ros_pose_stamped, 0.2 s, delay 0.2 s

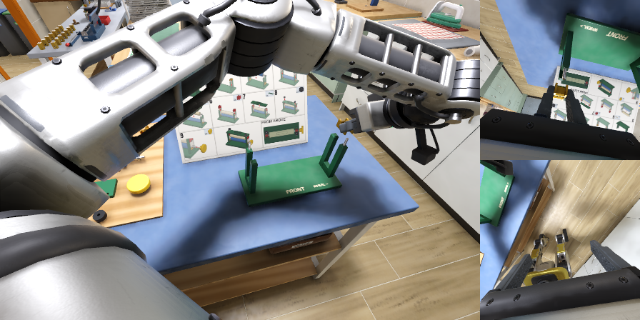R 297 -168 1195, 0 0 -100, 0 -100 0, 110. L 568 29 1046, 45 46 -77, -71 70 0, 23. Base. Head 32 47. Camera 108 42 1346, 58 36 -73, 53 -85 0
right_pose: {position: {x: 0.2970, y: -0.1682, z: 1.1946}, orientation: {x: -1.000, y: 0.000, z: 0.000, w: 0.000}}
right_gripper: {position: 0.1100}
left_pose: {position: {x: 0.5680, y: 0.0292, z: 1.0462}, orientation: {x: -0.363, y: 0.867, z: 0.133, w: 0.315}}
left_gripper: {position: 0.0228}
base: {forward: 0.0000, left: 0.0000, turn_left: 0.000}
head: {pan: 0.559, tilt: 0.821}

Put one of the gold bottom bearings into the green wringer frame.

right_pose: {position: {x: 0.2969, y: -0.1683, z: 1.1945}, orientation: {x: -1.000, y: 0.000, z: 0.000, w: 0.000}}
left_pose: {position: {x: 0.5663, y: 0.0293, z: 1.0283}, orientation: {x: -0.366, y: 0.864, z: 0.135, w: 0.318}}
left_gripper: {position: 0.0090}
base: {forward: -0.0003, left: 0.0000, turn_left: 0.000}
